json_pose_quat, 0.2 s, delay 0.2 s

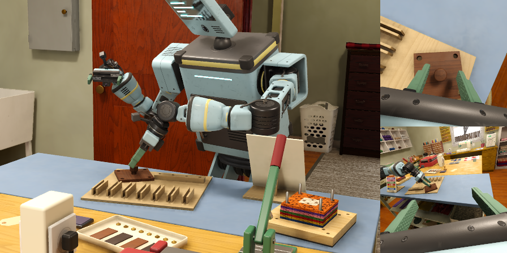R 257 -479 260, 77 61 -17, 63 -78 1, 110. L 559 -34 61, 33 -46 -83, -81 -58 0, 55. Base. Camera 1864 1159 548, -79 -58 -20, -60 80 2
{"right": {"position": [0.257, -0.479, 0.260], "rotation": [0.210, -0.719, -0.257, -0.611], "gripper": 0.110}, "left": {"position": [0.559, -0.034, 0.061], "rotation": [0.133, 0.850, -0.437, 0.262], "gripper": 0.055}, "base": [0.000, 0.000, 0.000]}

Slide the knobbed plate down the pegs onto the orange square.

{"right": {"position": [0.257, -0.479, 0.261]}, "left": {"position": [0.559, -0.035, 0.038], "rotation": [0.133, 0.850, -0.437, 0.263]}}
